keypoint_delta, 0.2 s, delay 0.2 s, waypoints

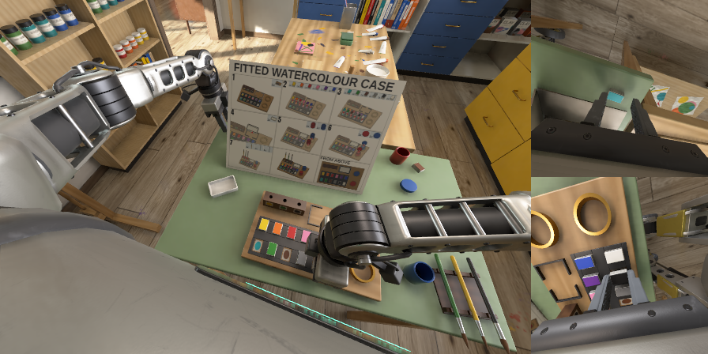R 119 462 88, 0 100 0, -28 0 -96, 29. L -137 471 545, 20 98 -3, 15 0 99, 42. Base. Head 20 56. Camera 510, 0 83 56, 100 0 0

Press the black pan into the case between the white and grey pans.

R502512500492500472508500528 L504504498509500490491500494 B499500500 E499500
